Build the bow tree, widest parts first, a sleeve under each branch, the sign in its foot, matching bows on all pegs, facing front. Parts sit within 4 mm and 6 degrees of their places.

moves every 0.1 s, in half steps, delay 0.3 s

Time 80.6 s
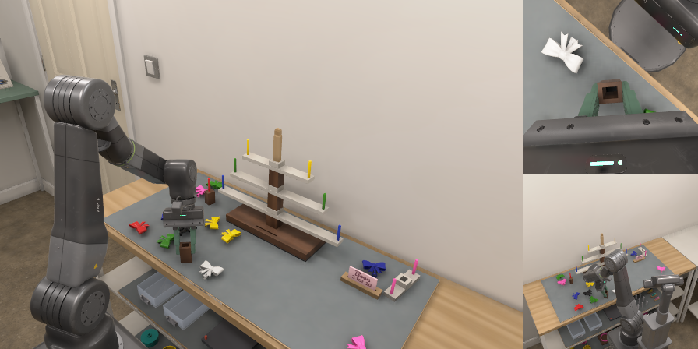C528 R449685469504594466401500490032e411563437

R502466500502500500490
R508438502502494500500
R517416506500486500500
R531396514498470500500
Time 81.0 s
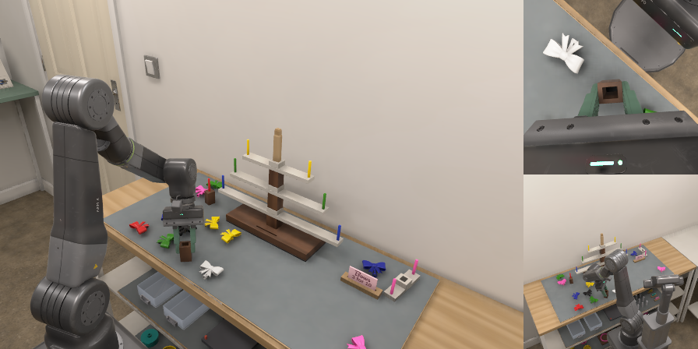C528 R449683469504594466401500490032e411563437

R547384520498454500500
R558382525500440500500
R563386528500430500500
R562392530498426500500
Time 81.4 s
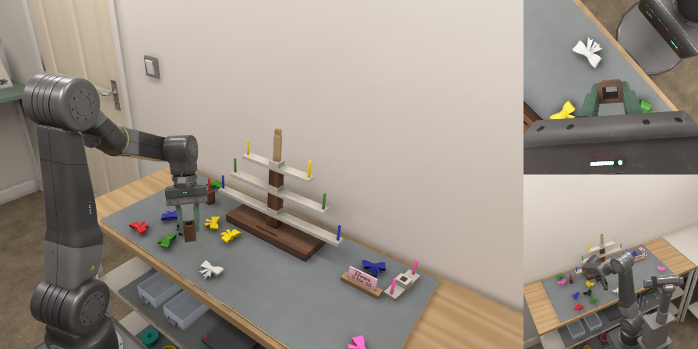C528 R456661472511594468405500469032e407559424

R562402532498426500500
R560412532500426500500
R558418531500428498500
R556422531500430498500
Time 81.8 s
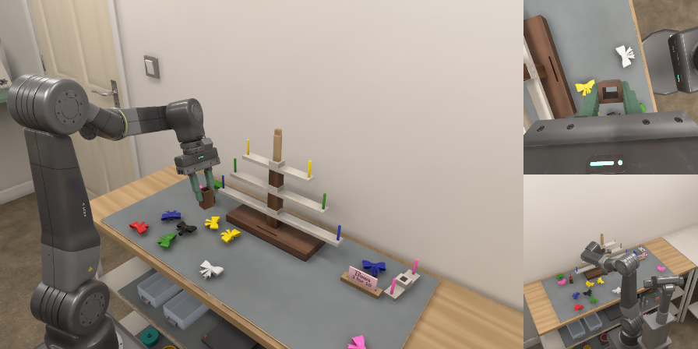C528 R469638479525594477433499426032e406558419

R556426531500430500500
R556430531500430500500
R556432531500432500500
R556434533500434500500
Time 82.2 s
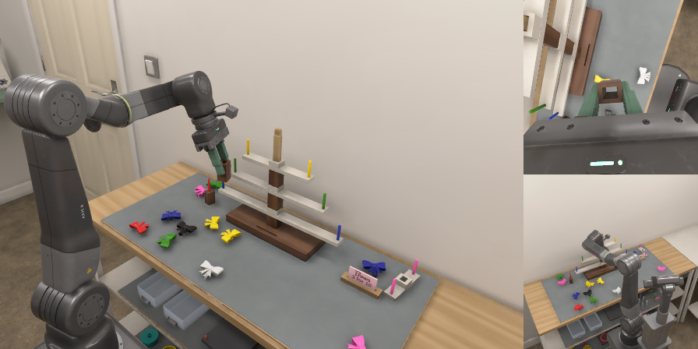C528 R479623485533594491473500404032e406558417

R557436535500434498500
R561438536500434498500
R565440537500436500500
R567446536500440500500
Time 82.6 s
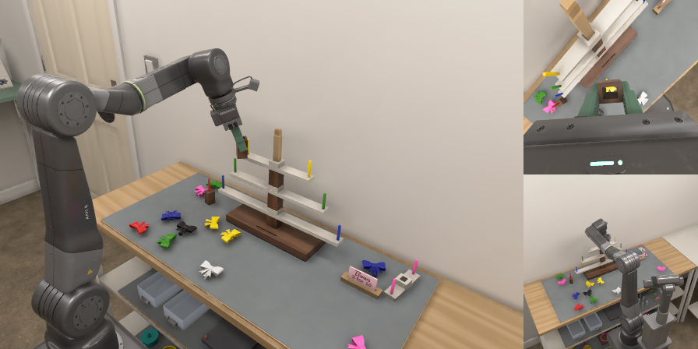C528 R493607493532594509528500404032e411559421

R563454535500446498500
R556468531500458498500
R547480524500470500500
R531494516500482500500
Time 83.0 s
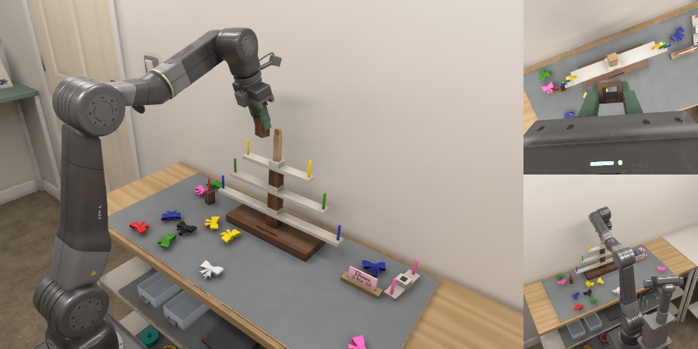C528 R507596501525594522566500425032e422563431

R516504508500490500500
R505504503
hold
hold
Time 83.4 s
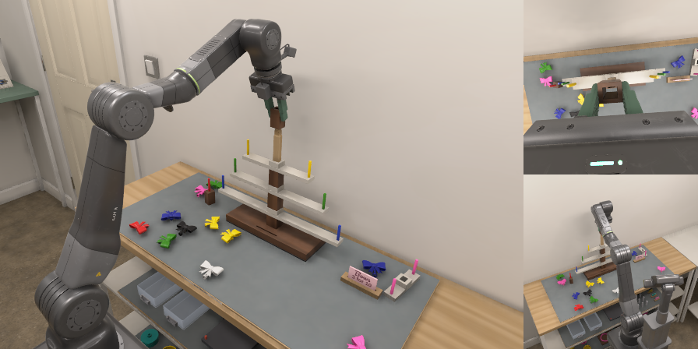C528 R515594505521594526577500437032e431567438

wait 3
R494498499
hold
hold
R499498498
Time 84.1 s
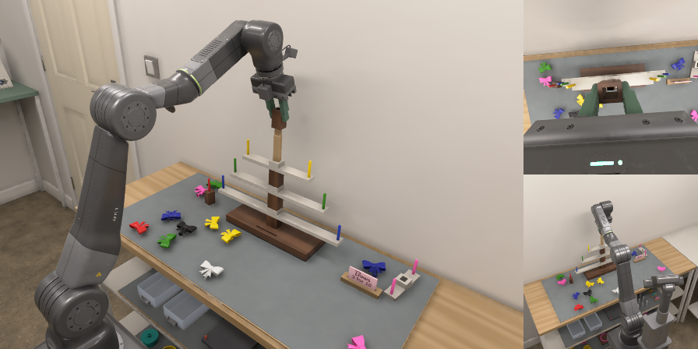C528 R515595505521594526578500437032e431568438

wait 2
R498500500502500499500
R498502500
R498508500
R498516500
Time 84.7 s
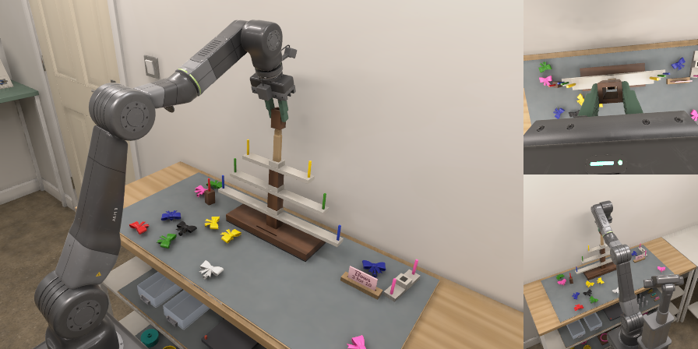C528 R515595505521594526578500437032e431567438

R498528500
R499538498
R499544498
R499544498
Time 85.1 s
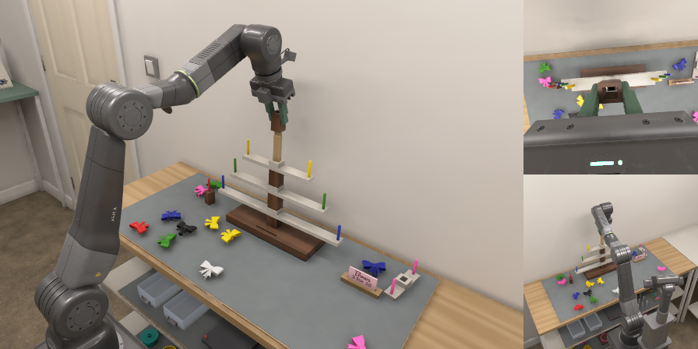C528 R515598505522594527578500437032e430567436

R498544500
R498544500
R497544497
R499542498
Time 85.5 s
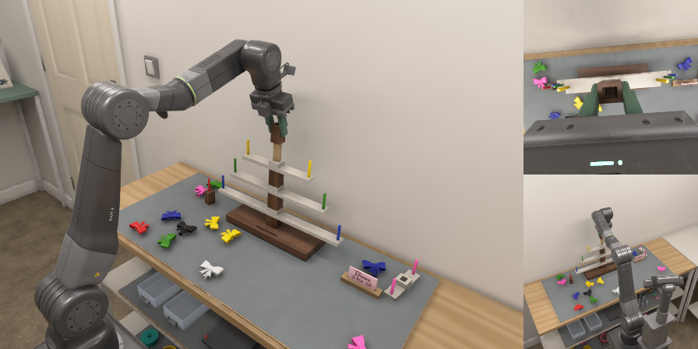C528 R515608505522594527578500437032e428566435

R499536498
R498528500
R496518499
R496510499
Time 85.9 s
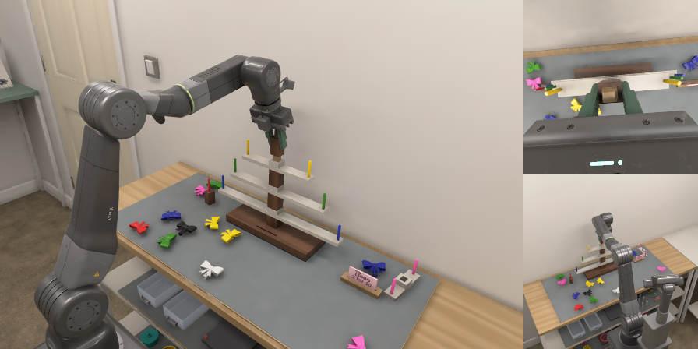C528 R515617505522594527578500437032e428565434

hold
hold
hold
R499498498500500500510
